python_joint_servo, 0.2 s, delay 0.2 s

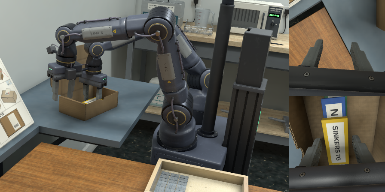R joints -48 54 -7 70 -9 70 -32, 443 139 44, -1 0 -100, 98 -18 -1, 54. L joints 13 10 1 89 -19 72 -35, 441 370 136, 8 -1 -100, -44 -90 -2, 50. Torso joints 330. Base. Camera -246 1470 617, 31 -89 -34, -93 -36 9
right.servo_j([-0.837, 0.949, -0.126, 1.223, -0.157, 1.223, -0.564])
right.gripper.move(0.054)
left.servo_j([0.223, 0.180, 0.012, 1.552, -0.327, 1.264, -0.603])
left.gripper.move(0.050)
torso.move(0.330)
base.move(0.000, 0.000, 0.000)

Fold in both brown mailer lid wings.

right.servo_j([-0.850, 0.902, -0.120, 1.159, -0.157, 1.333, -0.568])
left.servo_j([0.222, 0.203, 0.036, 1.478, -0.309, 1.323, -0.739])
